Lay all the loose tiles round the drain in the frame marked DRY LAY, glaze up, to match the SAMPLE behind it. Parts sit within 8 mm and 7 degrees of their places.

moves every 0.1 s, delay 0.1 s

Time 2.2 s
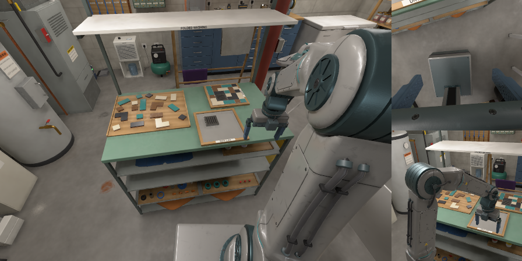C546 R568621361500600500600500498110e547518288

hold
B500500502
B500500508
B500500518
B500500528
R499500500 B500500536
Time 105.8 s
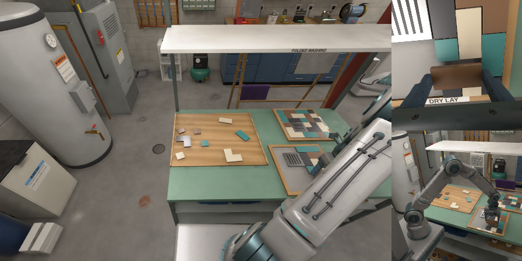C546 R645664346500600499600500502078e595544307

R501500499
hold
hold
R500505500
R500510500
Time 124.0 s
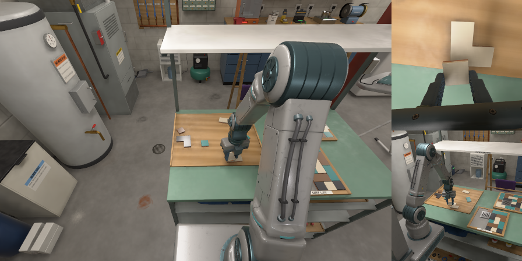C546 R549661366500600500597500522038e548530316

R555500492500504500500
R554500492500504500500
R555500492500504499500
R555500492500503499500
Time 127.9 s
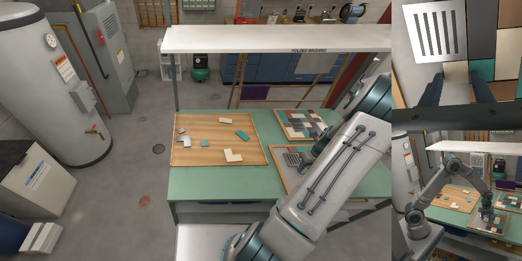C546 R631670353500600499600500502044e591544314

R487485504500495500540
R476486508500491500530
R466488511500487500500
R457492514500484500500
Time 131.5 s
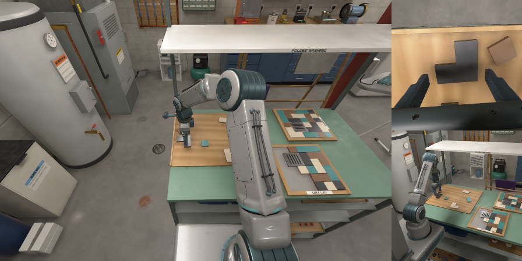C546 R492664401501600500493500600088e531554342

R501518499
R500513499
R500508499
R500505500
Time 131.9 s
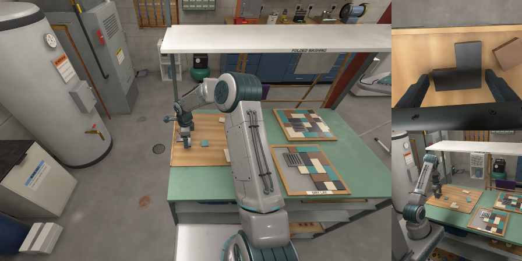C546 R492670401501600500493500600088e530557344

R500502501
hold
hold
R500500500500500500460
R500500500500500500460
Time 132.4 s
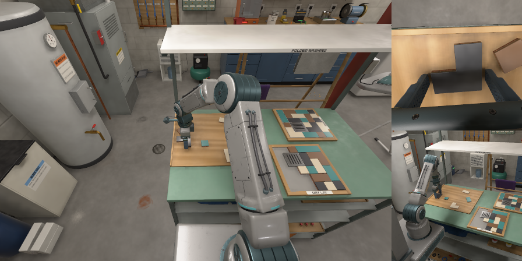C546 R492671401501600500493500600088e530557344

R500500500500500500460
R500500500500500500490
R500499500500500500490
R500494500500500500490
R501487500500501500500
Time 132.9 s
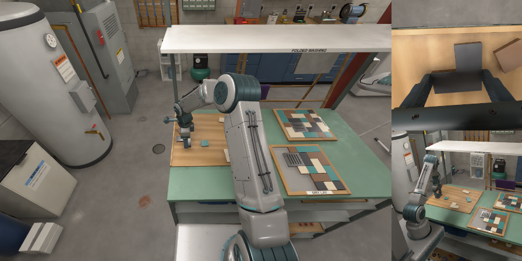C546 R492671401501600500493500600078e530557344

R505483498500504500500
R510482495500508500500
R516484494500513500500
R522487492500517500500
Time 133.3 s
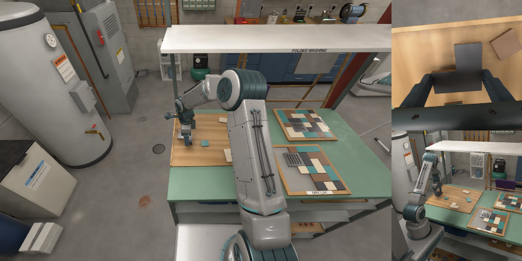C546 R495664400501600500502500600078e531553341

R526492491499519500500
R528495489499520500500
R528497489500520500500
R529499489500519500500
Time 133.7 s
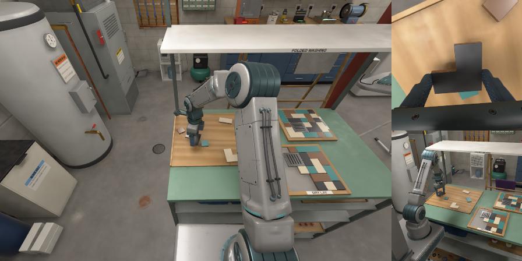C546 R505661395501600500529500596078e535547336

R529500489500519500500
R530500489499519500500
R529499489500519500500
R529500489500519500500
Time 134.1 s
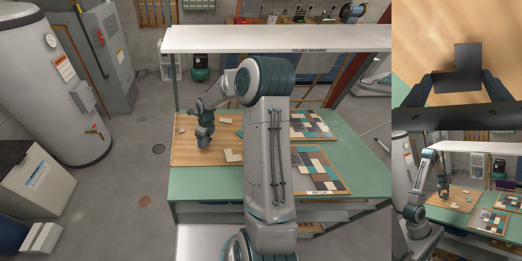C546 R518661391500600499555500584078e539542332

R529499489500519500500
R529499489500519500500
R529499489500519500500
R529500489499519500500
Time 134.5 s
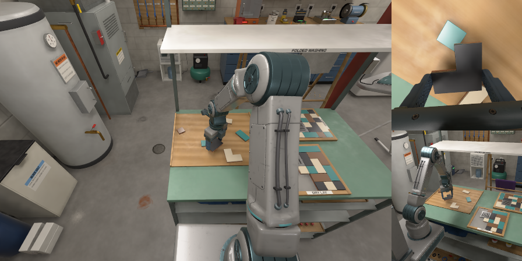C546 R530661386500600500576500565078e542539328

R529500489500519500500
R529500489500519499500
R529500488500519499500
R528499490500519500500
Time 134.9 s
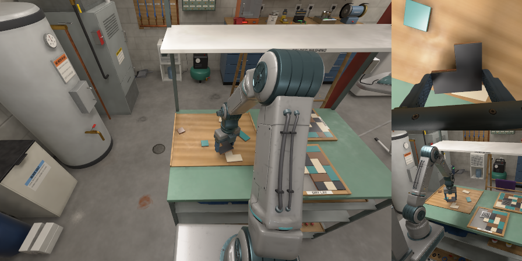C546 R542661381500600500591500542078e546536325

R529499489500519500500
R529500489500520500500
R529500489500519500500
R529499489500519500500
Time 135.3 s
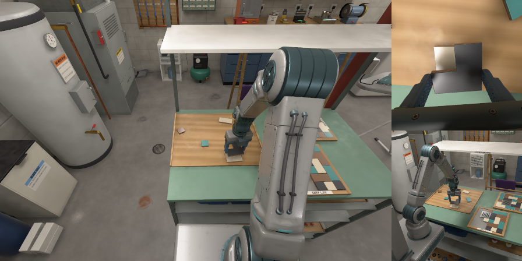C546 R554661377500600500599500514078e549534322

R529499489500519500500
R529500489500519500500
R529500489500519500500
R529500489500519500500
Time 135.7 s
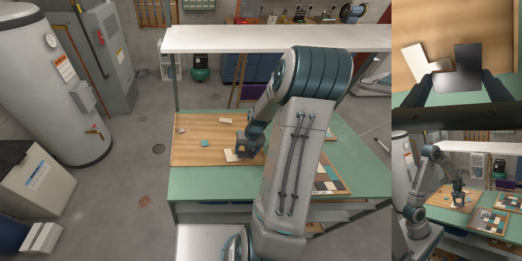C546 R566661372500600500599500486078e553533320

R529500489500519500500
R529500489500519499500
R529499489500519500500
R529499489500519500500
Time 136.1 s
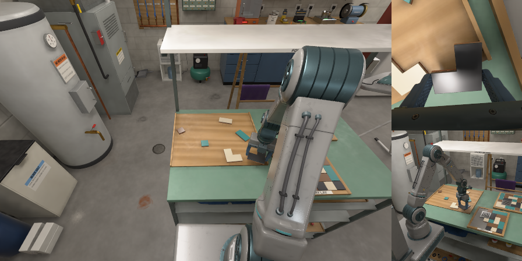C546 R578661367500600500591500459078e556533318

R530499489500520500500
R529500490499520500500
R529500489500519500500
R528500489500519499500
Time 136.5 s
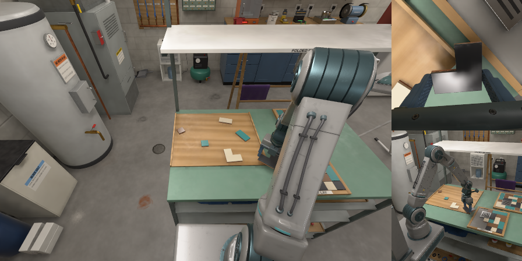C546 R591661362500600500576500435078e560533318

R528500488500519499500
R528500489500519500500
R529500489500519500500
R530499489500519500500
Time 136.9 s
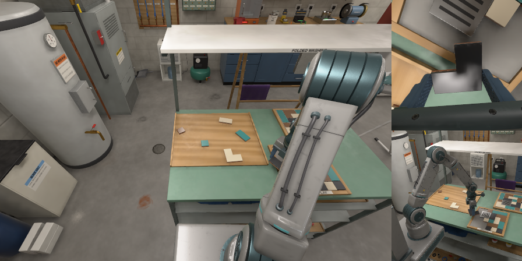C546 R603661357500600500555500416078e564534317

R529499489500519500500
R528500489500519500500
R527502490500519500500
R524503491500519500500
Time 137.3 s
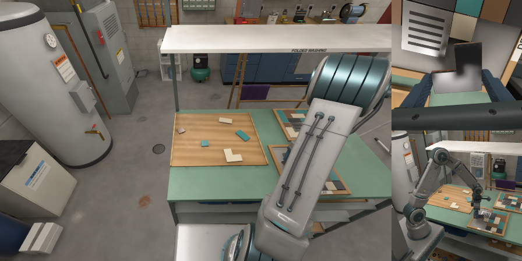C546 R615661353500600500529500404078e569536318

R519503493500517499500
R514503495500515499500
R509503497500511500500
R506504497500506500500
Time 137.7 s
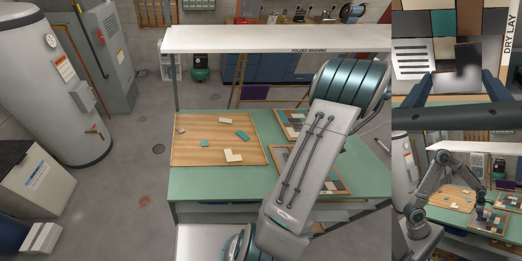C546 R622663350500600500506500400078e572538319

R503502498500502500500
R500500500500501500500
hold
R500500500
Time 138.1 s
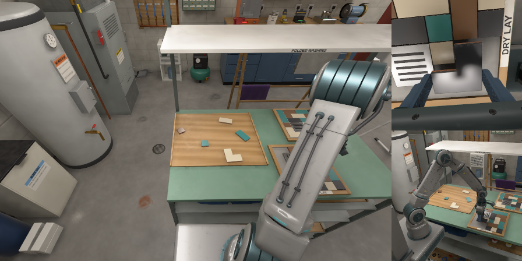C546 R623664350500600500502500400078e573539320

R500501500
R500506500
R499511500
R500511500
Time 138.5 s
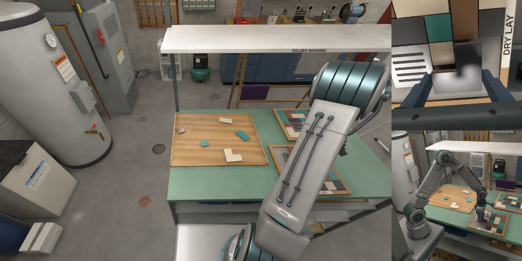C546 R623666350500600500502500400078e574539321

R500509499
R500507499
R500506500
R501503501
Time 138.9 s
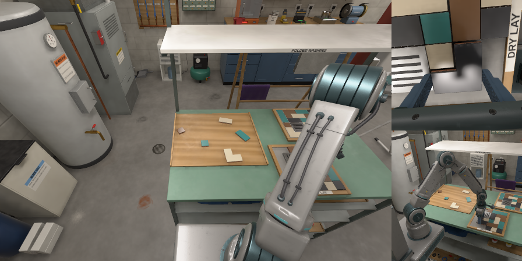C546 R623669349500600500502500400078e575542322

R502501502
hold
hold
hold
R500500500500500500510
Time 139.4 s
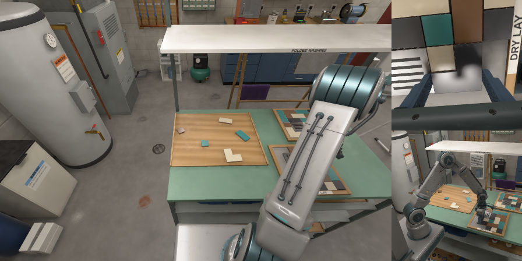C546 R623670350500600500502500400078e576542323

R500500500500500500505
hold
hold
R499497500
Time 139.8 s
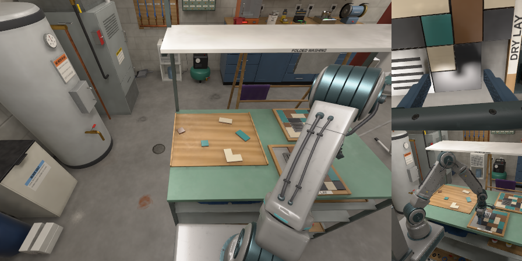C546 R623670350500600500502500400083e576542323

R500491500
R497486504500500500465
R491484511500501500500
R483486520500502500500
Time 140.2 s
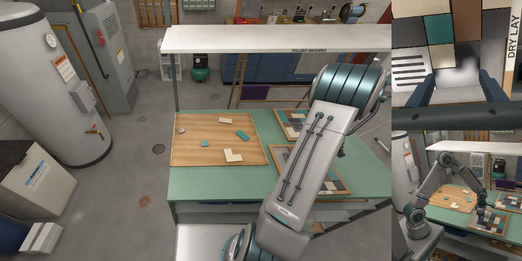C546 R623667351500600500502500400053e574541322

R476489529500503500500
R471491536500503500500
R467494541500503500500
R464497544500504500500
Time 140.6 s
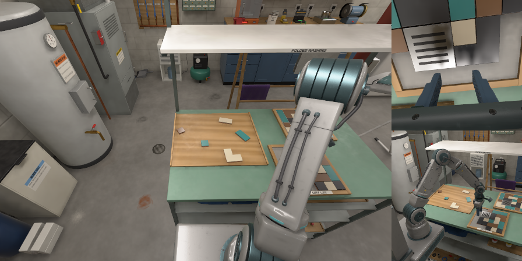C546 R614662362500600500498500400048e566540325

R463499545500504500500
R463500545500503500500
R464500545500503500500
R464501545500503500500
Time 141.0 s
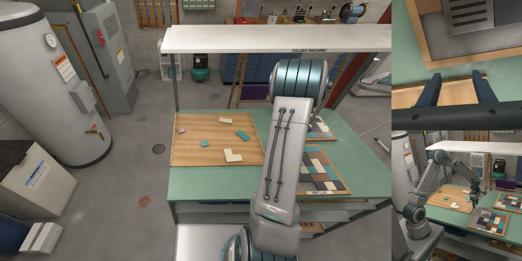C546 R599661381500600500493500400048e555543332

R464501544500503501500
R464500544501503501500
R464500545501504500500
R464500545500504500500
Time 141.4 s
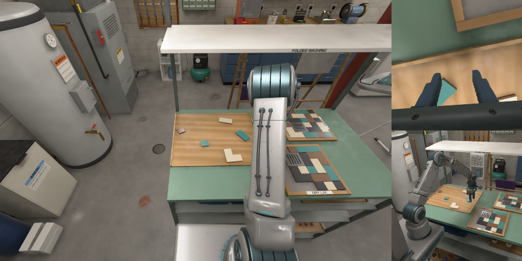C546 R584661400500600499488499401048e547550340

R464500545500503500500
R465500544501503500500
R464500544501503500500
R465501543500503500500
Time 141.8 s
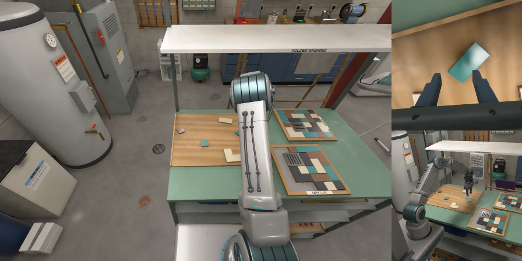C546 R569661419500600499483500401048e539561347

R468503540500503500500
R473504533501503500500
R479504526501503500500
R486504518
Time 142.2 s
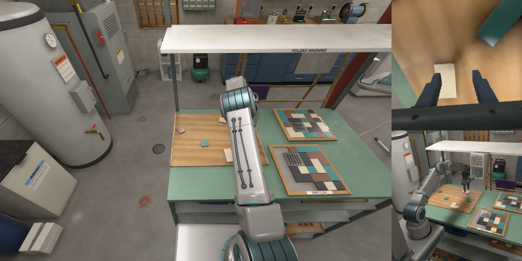C546 R556662435501600499479500402048e536576354

R492504512500502501500
R496503506
hold
hold
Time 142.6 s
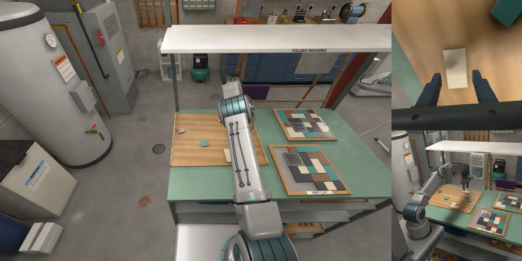C546 R551663441500600499476499403048e536584357

hold
R500507501
R500515501
R500518500
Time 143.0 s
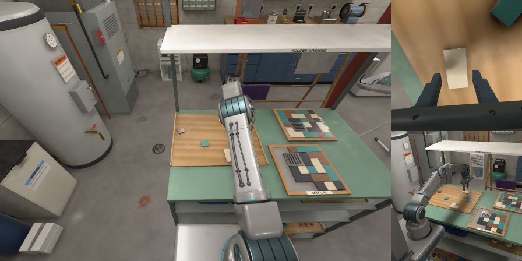C546 R551664442500600500476500403048e536584358

R500514499
R500509499
R500505500
hold
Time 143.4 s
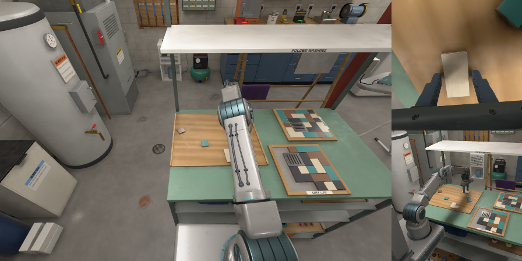C546 R551671441500600499476500403048e536587358

hold
R500500500500500500460
R500500500500500500460
R500500500500500500460
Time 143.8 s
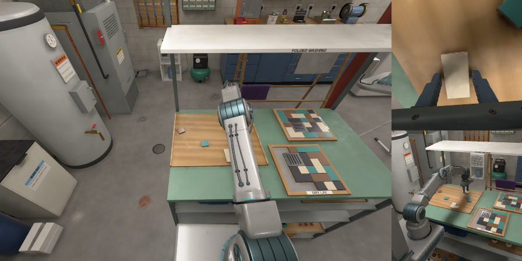C546 R551671441500600500476500403046e536588359

R500500500500500500490
R500499500500500500490
R500493500500500500490
R501487499
R505483493500499500500
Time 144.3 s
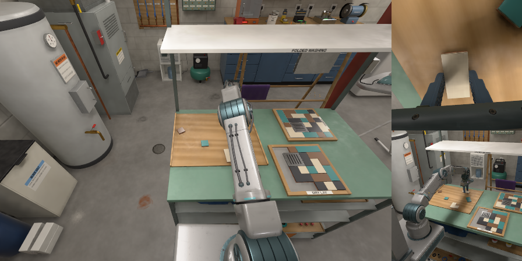C546 R551670441500600499476499403038e536587358

R511483485
R518485476500498500500
R523488468500497500500
R527492462500497499500
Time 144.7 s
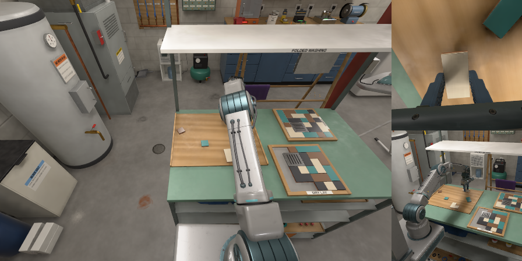C546 R555664436500600500478500403038e536576355

R530494458500497499500
R531497457500497500500
R531499457
R531500457499498500500
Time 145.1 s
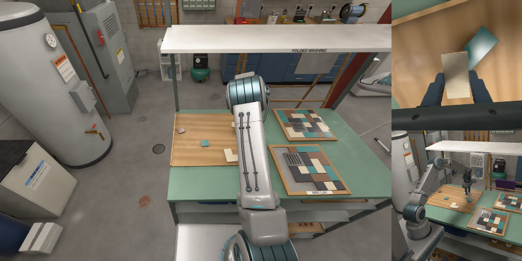C546 R567661419500600501482501402038e539560347

R531499457499497500500
R531499456499497500500
R531499456500497500500
R531500457500497500500
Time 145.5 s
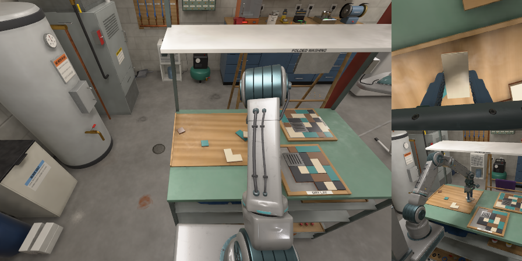C546 R580661400500600500486500401038e545550339

R532500457500497500500
R532500457499497500500
R531499457499498500500
R530499457500498499500
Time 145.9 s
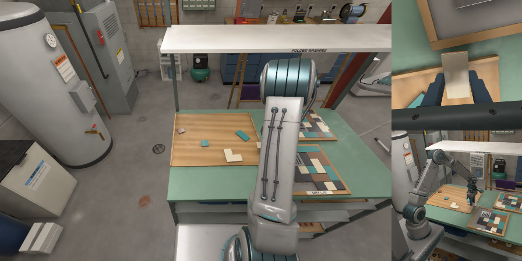C546 R593661382500600500490500400038e553543332

R531500457500497499500
R531500457500497500500
R532499457499497500500
R531499457499497500500
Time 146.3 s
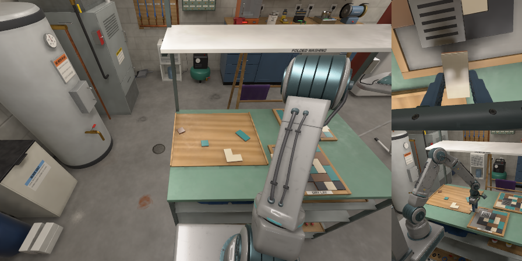C546 R606661364500600500494500400038e561538324

R530500457
R529502460500498500500
R526503465500497500500
R520503472500497500500
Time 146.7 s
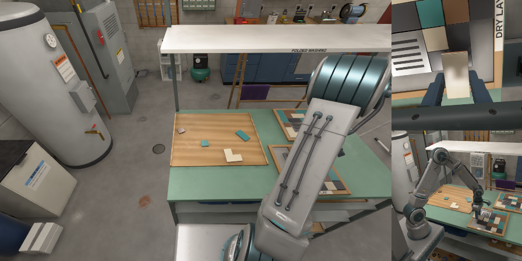C546 R618662346500600500498500400038e570535317

R515503478500498500500
R510504486
R507504491499499500500
hold
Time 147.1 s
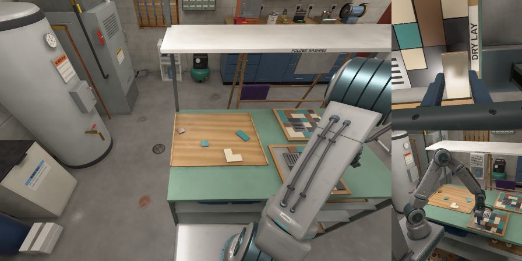C546 R625663336500600500501500400038e576535313

hold
hold
R500506500
R500511500
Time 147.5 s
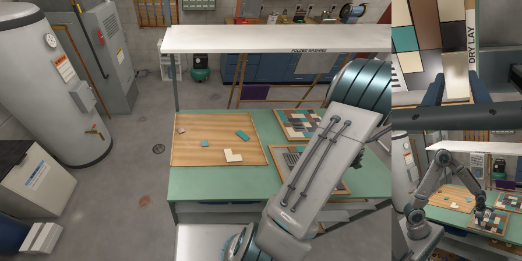C546 R626664335500600499502499400038e577536313

R499512499
R499509500
R500507500501500500500
R500506500
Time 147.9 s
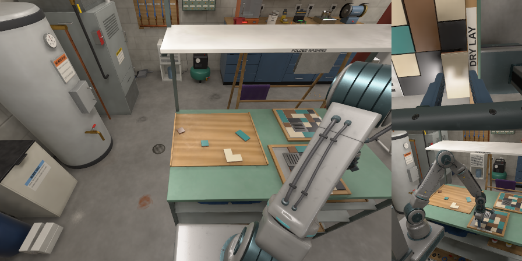C546 R626668335500600499502499400038e579538315

R501504500
hold
R501500500
hold
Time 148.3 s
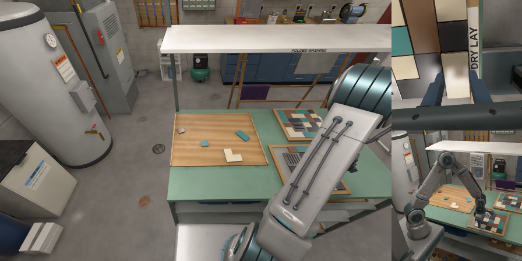C546 R626670335500600500502500400038e580539315

hold
hold
R500500500500500500510
R500500500500500500505
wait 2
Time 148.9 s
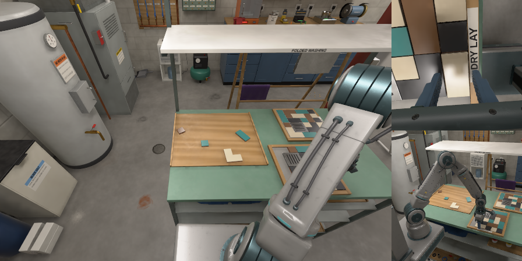C546 R626670335500600500502500400046e580539315

R500497500
R500491500
R497486501500498500540
R492485504500494500540
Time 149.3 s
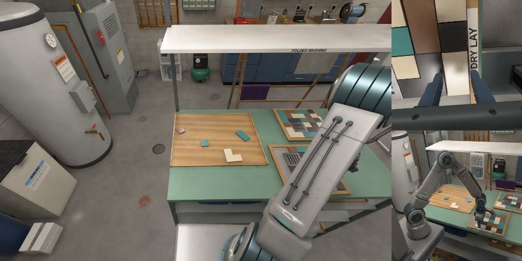C546 R626669335500600500502500400043e579538315

R485486508500489500540
R478489511500484500512
R473492514500482500500
R469495515500481500500
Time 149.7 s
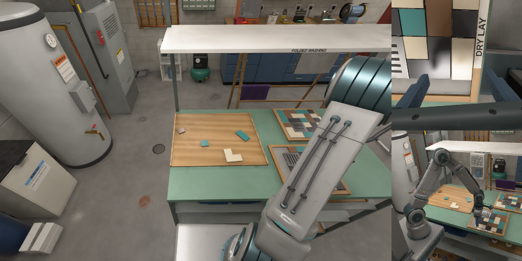C546 R621663338500600500517500401087e574534312

R467497516500480500500
R467498517500480500500
R467499517500480500500
R467500517500481500500
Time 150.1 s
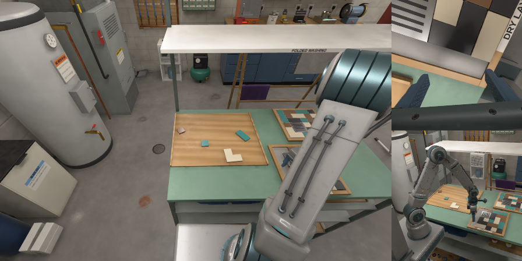C546 R607661345500600500544500410087e568531312

R466500516500481500500
R466500516500480500500
R467500517500480500500
R467500517500481500500
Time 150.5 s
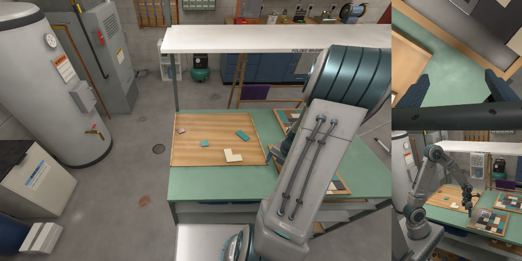C546 R593661352500600500568500426087e562530313

R467500517500481500500
R467500516500480500500
R467500516500481501500
R467500516500481501500
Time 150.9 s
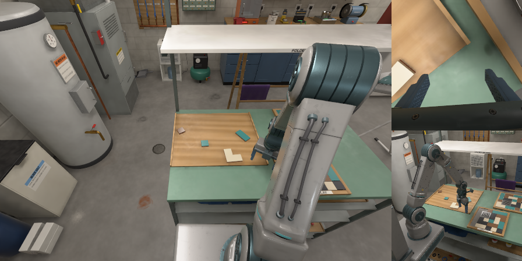C546 R579661359501600500586499449087e557530315

R467500517500481500500
R466500517500480500500
R468501516500480500500
R471502514500481500500
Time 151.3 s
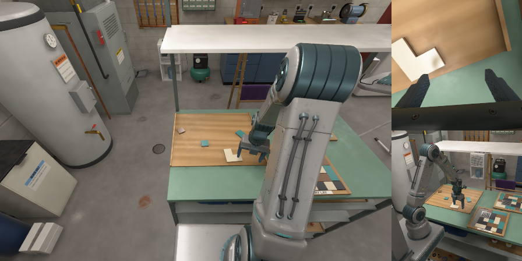C546 R566661366500600499597500475087e552531317

R475503512500482500500
R481504510500483500500
R487504507500487500500
R492504504500492501500
